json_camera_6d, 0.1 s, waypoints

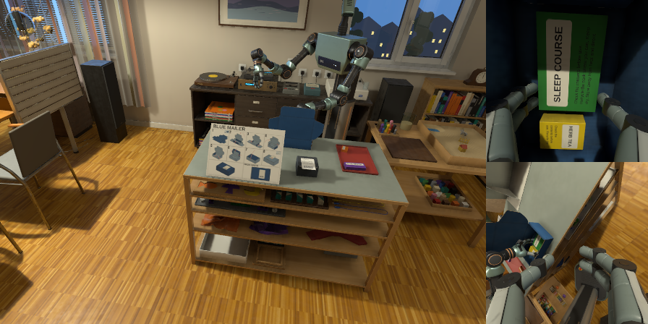R 121 -571 2118, 7 100 3, -46 0 89, 38, tips 0 -28 145, 12 27 146, -12 27 147. L 364 -153 1989, -14 82 55, 18 -53 83, 90, tips 0 55 146, 12 -52 147, -12 -51 147. Base. Camera 1754, 3 -84 -54
{"right": {"position": [0.121, -0.571, 2.118], "rotation": [-0.886, 0.082, -0.456, -0.457, 0.004, 0.889], "gripper": 0.038, "thumb": [0.000, -0.028, 0.145], "index": [0.012, 0.027, 0.146], "middle": [-0.012, 0.027, 0.147]}, "left": {"position": [0.364, -0.153, 1.989], "rotation": [-0.975, -0.211, 0.076, 0.178, -0.527, 0.831], "gripper": 0.090, "thumb": [0.000, 0.055, 0.146], "index": [0.012, -0.052, 0.147], "middle": [-0.012, -0.051, 0.147]}, "base": [0.000, 0.000, 0.000]}

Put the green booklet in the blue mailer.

{"right": {"position": [0.121, -0.571, 2.117], "rotation": [-0.886, 0.081, -0.456, -0.458, 0.003, 0.889], "gripper": 0.037, "thumb": [0.000, -0.028, 0.145], "index": [0.012, 0.026, 0.146], "middle": [-0.012, 0.027, 0.147]}, "left": {"position": [0.364, -0.152, 1.990], "rotation": [-0.974, -0.216, 0.076, 0.182, -0.526, 0.831], "gripper": 0.100, "thumb": [0.000, 0.059, 0.146], "index": [0.012, -0.058, 0.147], "middle": [-0.012, -0.057, 0.147]}, "base": [0.000, 0.000, -0.001]}
